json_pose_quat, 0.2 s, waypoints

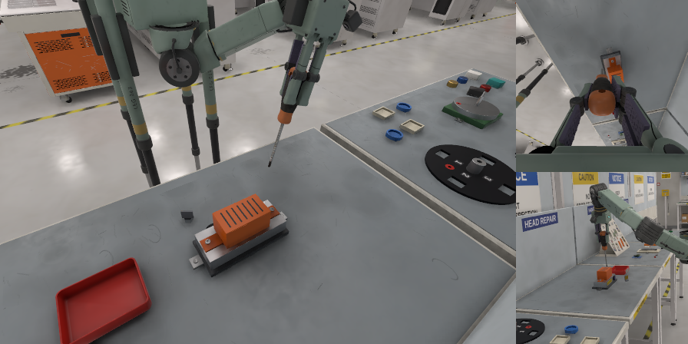R 665 47 287, 3 -25 -97, 96 -25 10, 31. Base. Camera 1000 -266 499, -60 44 -67, 56 83 4
{"arm": {"position": [0.665, 0.047, 0.287], "rotation": [0.112, 0.786, 0.604, -0.064], "gripper": 0.031}, "base": [0.000, 0.000, 0.000]}

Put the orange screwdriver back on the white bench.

{"arm": {"position": [0.653, 0.094, 0.244], "rotation": [0.127, 0.741, 0.654, -0.085], "gripper": 0.000}}
